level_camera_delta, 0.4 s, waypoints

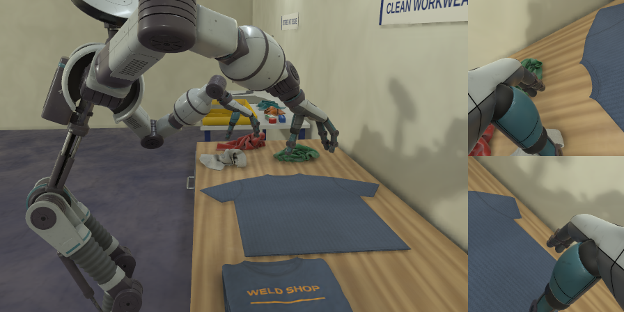R 236 345 1228, 0 100 0, 94 0 35, 119, tips 21 -14 152, 30 130 154, 6 130 155. L 37 443 1804, 0 100 0, -94 0 -35, 119, tips 22 14 152, 30 -130 154, 6 -130 154. Base. Camera 1417, 0 29 96, 100 0 0

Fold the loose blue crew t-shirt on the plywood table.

R498498501499500500500t500500500 L498499501500500499500 B472449389
